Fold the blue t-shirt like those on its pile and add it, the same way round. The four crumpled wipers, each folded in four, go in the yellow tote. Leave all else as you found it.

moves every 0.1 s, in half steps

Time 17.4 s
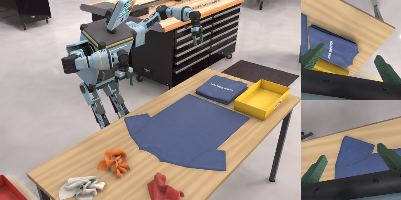C531 R454736680500600500568500574110e378687667 L588719828516594471554516583110e519674891

L508538531483496501500
L505544518482496503500
L503546505480500504500
L501550490480504504500
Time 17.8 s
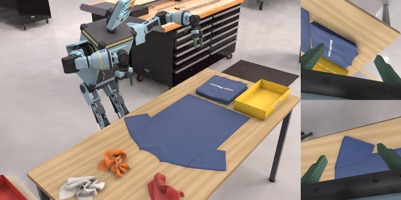C531 R454736680500600500568500574110e378687667 L590728832515590459552529581110e518688898

L501552472480506501500e510582506
L500552455480510498500e514586499
Re502492501 L500550436480516496500e522586484
L502542419481520491500e525580471
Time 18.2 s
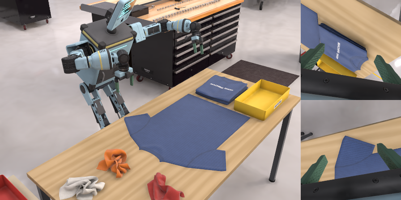C531 R454736680500600500568500574110e378687667 L590738824511583445558540571110e521706897

L500538404482522490500e531572458
L495534391487524491500e533566447
L486538386491526495500e536560435
L476548388497528500500e537548428
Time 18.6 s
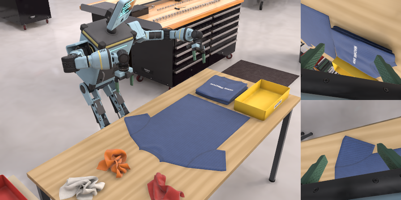C531 R454736680500600500568500574110e378686667 L588747802504576435571543555110e528721886

L465556392505528504500e538536421
L459558395510528506500e536530414
L454552401516530506500e533518411
L452544407519530503500e530508409
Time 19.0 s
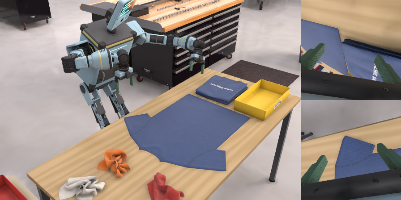C531 R454736680500600500568500574110e378686667 L580759780487580441580543542110e536727868

L453532414520530499500e525496411
L457524419522530496500e523486411
L460516427522528493500e520482411
L463508436522526490500e515474417
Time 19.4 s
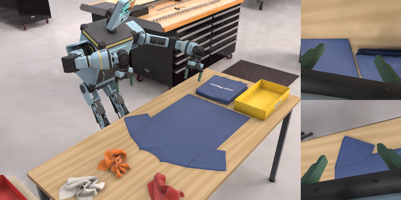C531 R454736680500600500568500574110e378686667 L570765762478588459589535529110e540725848

L470500444522526487500e509468423
L476496452523524486500e507464426
L480492459522520484500e503464433
L485486466520518483500e500464439
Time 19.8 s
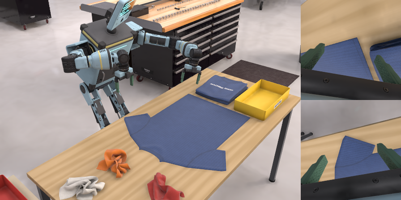C531 R454736680500600500568500574110e378686667 L564765751482596477596522518110e541718832

L490484472519516485500e498464445
L494484476519514485500e494466452
L499480480516512485500e494466458
L498482485515510486500e494470465
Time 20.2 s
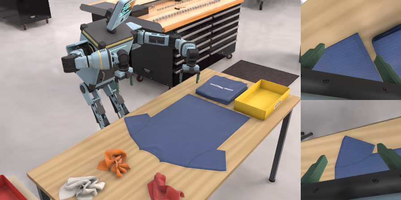C531 R454736680500600500568500574110e378686667 L563761746492599492599509509110e540710822

L499484489511506488500e495476469
L501484490509506489500e493480478
L502490494507504492500e496486483
L501494496504502495500
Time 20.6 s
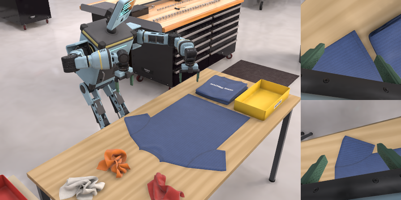C531 R454736680500600500568500574110e378686667 L563758744499600499600501505110e539706817

hold
hold
hold
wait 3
L500502500
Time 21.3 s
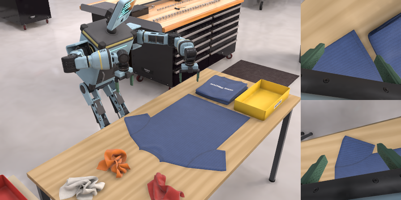C531 R454736680500600500568500574110e378686667 L563758744500600500600500505110e539706816

hold
hold
hold
R501518496500500500460 L500506497500500500460
